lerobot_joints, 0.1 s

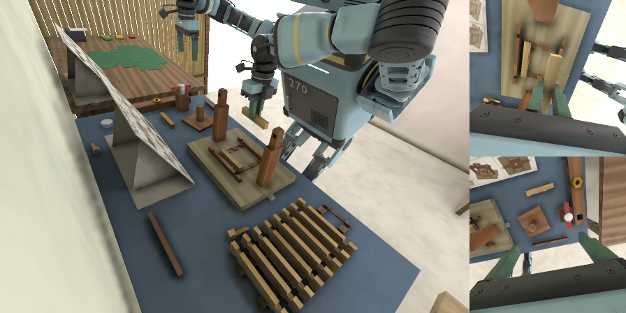R joints 152 74 -105 111 -74 104 -142, 421 -403 297, 0 0 -100, 0 -100 0, 110. L joints 150 11 -111 112 116 -67 0, 383 2 211, 0 1 -100, -100 0 0, 17. Torso joints 392. Base. Camera 849 453 567, -51 -57 -65, -80 59 11
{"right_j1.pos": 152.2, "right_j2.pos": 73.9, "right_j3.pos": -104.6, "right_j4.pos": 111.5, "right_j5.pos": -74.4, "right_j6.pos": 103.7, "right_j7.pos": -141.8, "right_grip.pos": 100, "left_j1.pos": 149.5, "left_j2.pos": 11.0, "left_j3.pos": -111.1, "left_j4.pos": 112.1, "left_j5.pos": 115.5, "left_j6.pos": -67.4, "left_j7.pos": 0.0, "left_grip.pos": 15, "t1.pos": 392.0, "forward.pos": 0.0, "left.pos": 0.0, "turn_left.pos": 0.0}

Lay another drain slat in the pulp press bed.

{"right_j1.pos": 152.2, "right_j2.pos": 73.8, "right_j3.pos": -104.6, "right_j4.pos": 111.4, "right_j5.pos": -74.5, "right_j6.pos": 103.7, "right_j7.pos": -141.8, "right_grip.pos": 100, "left_j1.pos": 145.0, "left_j2.pos": 8.9, "left_j3.pos": -115.6, "left_j4.pos": 113.0, "left_j5.pos": 109.0, "left_j6.pos": -62.2, "left_j7.pos": 3.2, "left_grip.pos": 0, "t1.pos": 392.5, "forward.pos": -0.1, "left.pos": 0.0, "turn_left.pos": 0.0}
